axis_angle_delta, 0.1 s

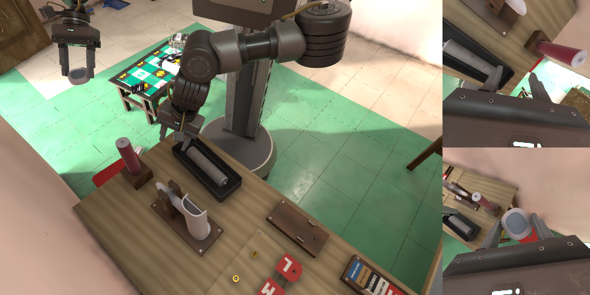R 559 -325 276, 64 20 -74, 30 -96 0, 61. L 597 -17 165, 11 -29 -95, 9 -95 30, 56. Base. Camera 956 261 736, -55 -21 -81, -38 93 2

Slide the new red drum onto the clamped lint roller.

right gripper: 5.0
left position: 0.5 -1.8 0.9; rotation: 0.17 -0.72 -0.67 10.5
base: 0.0 0.0 0.0
